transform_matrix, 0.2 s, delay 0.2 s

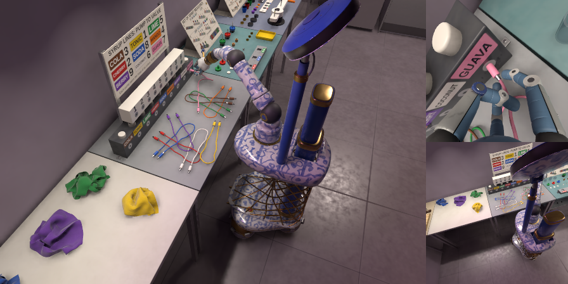R 678 -379 915, 68 -10 -73, -73 -22 -65, 26, tips 0 28 103, 15 9 147, -15 9 146. Base. Camera -143 1226 2169, 27 -62 -74, -92 -39 -1
matrix: 0.093 -0.727 0.681 0.678 -0.971 -0.217 -0.100 -0.379 0.220 -0.652 -0.726 0.915; gripper: 0.026; thumb: 0.000 0.028 0.103; index: 0.015 0.009 0.147; middle: -0.015 0.009 0.146
base: 0.000 0.000 0.000

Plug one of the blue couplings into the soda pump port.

matrix: 0.097 -0.728 0.678 0.663 -0.971 -0.219 -0.096 -0.373 0.218 -0.649 -0.729 0.933
